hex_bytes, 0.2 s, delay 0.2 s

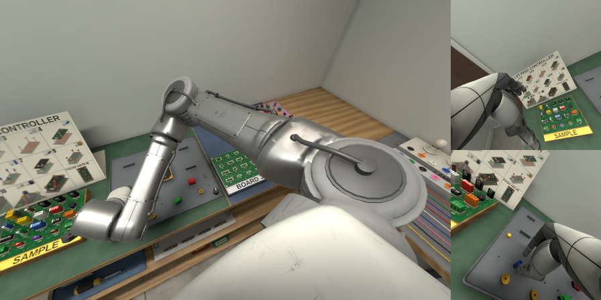R -340 583 232, -1 100 4, -37 -4 93, 10, tips 15 32 135, 17 69 135, 7 47 80, -11 43 71. L -598 219 109, 0 100 0, 63 0 -77, 104, tips 9 10 133, 25 -112 135, 6 -113 135, -11 -113 131. Base. Head -39 48. Camera 636, 0 75 66, 100 0 0

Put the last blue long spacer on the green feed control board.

7F980086F800800800E7F800800800800800800800800800800800800800800800800800800000800800800800800800800800800800800800800800800800800
